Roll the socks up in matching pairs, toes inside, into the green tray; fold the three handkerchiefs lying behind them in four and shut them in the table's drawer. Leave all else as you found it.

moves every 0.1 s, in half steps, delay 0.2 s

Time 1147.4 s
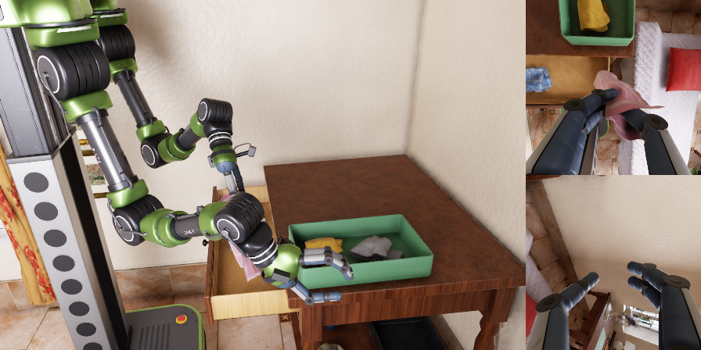C526 R528633399594532486533406507040t500471645i512528647m488528646e416626457 L475629481521597492499492400000t500503644i512498646m488496648e408620554

L500504474498494512500
L499502482499496508500
Li500524485
hold
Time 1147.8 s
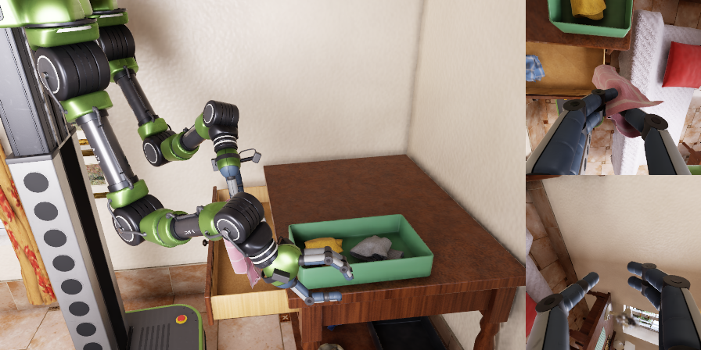C526 R528633399594532486533406507040t500471645i512528647m488528646e415626457 L475630476512599491505490401000t500503644i512497647m488496648e411617550

hold
hold
hold
hold
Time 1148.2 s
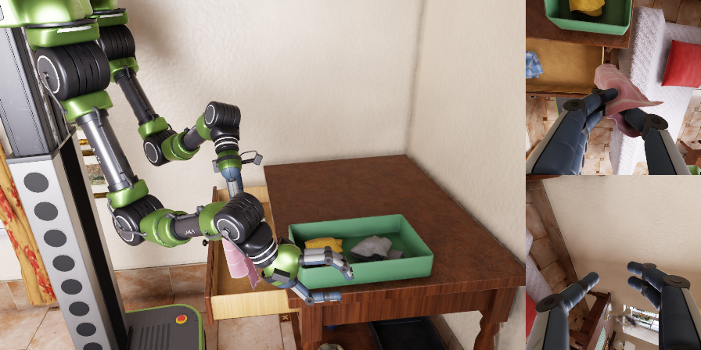C526 R528633399594532486533406507040t500471645i512528647m488528646e415626457 L475630474511599491506490401000t500503644i512498646m488496648e411616549

hold
hold
hold
hold
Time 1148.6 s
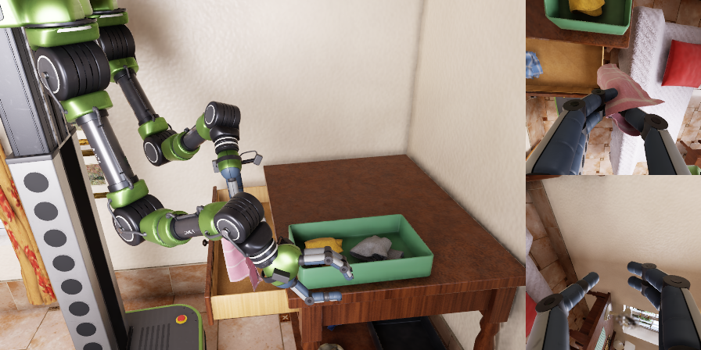C526 R528633399594532486533406507040t500471645i512528647m488528646e415626457 L475630474511599491506490401000t500503644i512497646m488496648e411616549

hold
hold
hold
hold
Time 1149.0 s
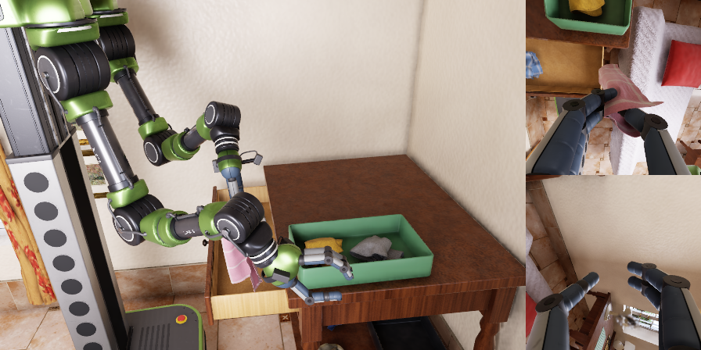C526 R528633399594532486533406507040t500471645i512528647m488528646e415626457 L475630474511599491506490401000t500502644i512497647m488496648e411616549

hold
hold
hold
hold
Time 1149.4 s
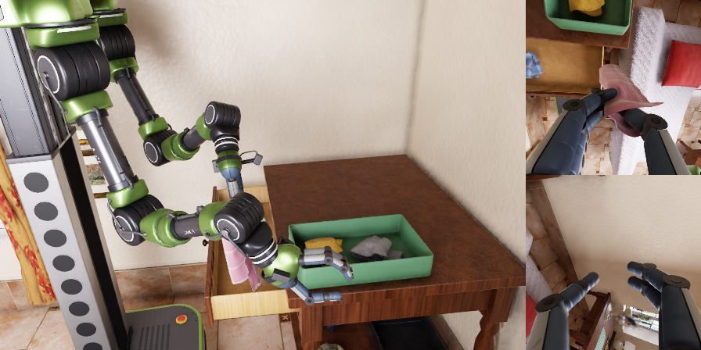C526 R528633399594532486533406507040t500471645i512528647m488528646e415626457 L475630474511599491506490401000t500502644i512497647m488496648e411616549

hold
hold
hold
hold
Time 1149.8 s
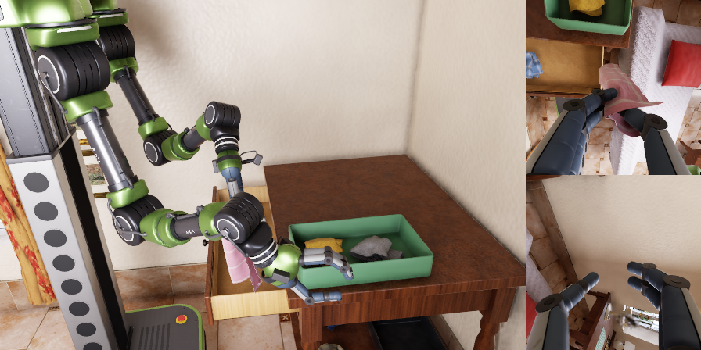C526 R528633399594532486533406507040t500471645i512528647m488528646e415626457 L475630474511599491506490401000t500502643i512497647m488496648e411616549

hold
hold
hold
hold
